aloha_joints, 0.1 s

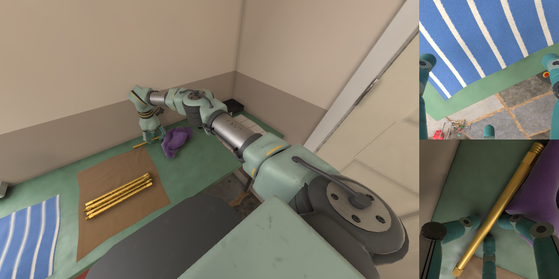R joints 88 8 -100 40 -114 94 5, 674 -113 756, 6 0 -100, -100 1 -6, 29, tips 0 -23 147, 20 11 146, -19 11 147. L joints 37 83 -36 120 -132 115 -94, 346 446 790, 0 0 -100, 0 -100 0, 142, tips 0 82 147, 71 -41 147, -71 -41 147. Torso joints 224. Base. Head -35 45. Camera 91 -44 1262, 58 -41 -71, -57 -82 0
[0.646, 1.446, -0.632, 2.099, -2.312, 2.004, -1.634, 1.00, 0.000, 0.082, 0.147, 0.071, -0.041, 0.147, -0.071, -0.041, 0.147, 1.532, 0.133, -1.740, 0.697, -1.989, 1.639, 0.082, 0.21, 0.000, -0.023, 0.147, 0.020, 0.011, 0.146, -0.019, 0.011, 0.147, 0.224, 0.000, 0.000, 0.000, -0.611, 0.784]

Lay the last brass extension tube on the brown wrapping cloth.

[0.648, 1.444, -0.633, 2.098, -2.314, 2.006, -1.635, 1.00, 0.000, 0.082, 0.147, 0.071, -0.041, 0.147, -0.071, -0.041, 0.147, 1.528, 0.117, -1.741, 0.660, -1.987, 1.636, 0.062, 0.21, 0.000, -0.023, 0.147, 0.020, 0.011, 0.146, -0.020, 0.011, 0.147, 0.223, 0.000, 0.000, 0.000, -0.611, 0.784]
